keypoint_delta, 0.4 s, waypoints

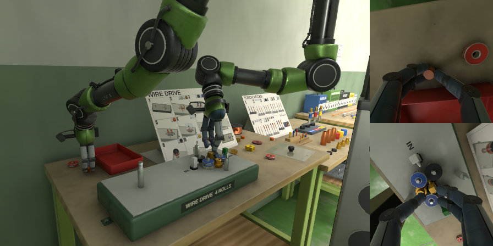R 92 238 684, 0 100 0, -29 0 96, 18, tips 0 -18 145, 12 17 146, -12 17 146. L -324 342 731, 2 100 -3, -47 3 88, 11, tips 0 13 144, 12 -14 147, -12 -17 146. Base. Camera 360, 1 24 97, 100 -3 0

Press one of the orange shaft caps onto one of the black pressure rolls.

R517502535492500500506500494t500500500i500500500m500500500 L502439500505499491494500510t500483492i500516493m500515494 B500500500
